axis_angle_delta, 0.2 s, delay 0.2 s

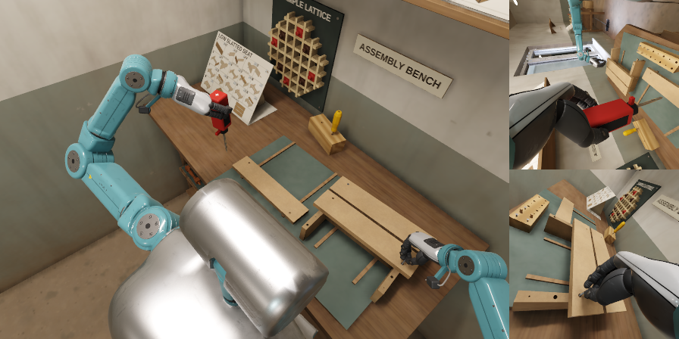R 525 -212 153, -1 4 -100, 58 82 2, 0, tips 15 39 124, 24 53 126, 6 52 125. L 379 382 451, 79 5 -62, -7 100 0, 36, tips 16 -21 124, 24 -72 126, 6 -71 125. Base. Camera -25 -134 959, 47 44 -77, 69 -73 0

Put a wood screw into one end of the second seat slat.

right position: -0.1 -0.1 -1.0; thumb: 0.0 0.3 -0.1; index: -0.1 -0.1 0.0; middle: 0.0 0.0 0.0
left position: 0.0 0.0 0.1; gripper: 2.0; thumb: 0.4 -3.6 -1.3; index: -0.2 2.0 -0.6; middle: -0.1 1.8 -0.7
base: 0.0 0.0 0.0
